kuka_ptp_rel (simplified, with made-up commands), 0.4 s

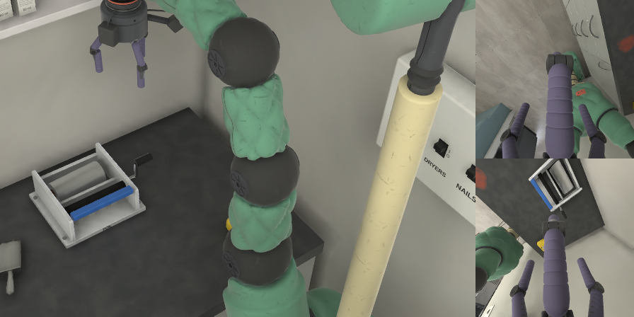R joints 89 -18 10 89 0 80 -88, 38 -611 403, 0 0 -100, -1 -100 0, 92. L joints -31 24 10 82 -18 75 37, 496 -13 336, 0 0 -100, 0 -100 0, 102. Torso joints 278. Camera 565 419 1334, -44 -55 -71, -82 57 6

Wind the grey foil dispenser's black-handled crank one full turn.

R: PTP_REL {A1 3.51, A2 1.32, A3 4.94, A4 4.83, A5 1.23, A6 -10.93, A7 4.72}
R: GRIP(40.2)
L: PTP_REL {A1 -0.06, A2 -0.10, A3 0.00, A4 0.07, A5 0.02, A6 0.05, A7 0.05}
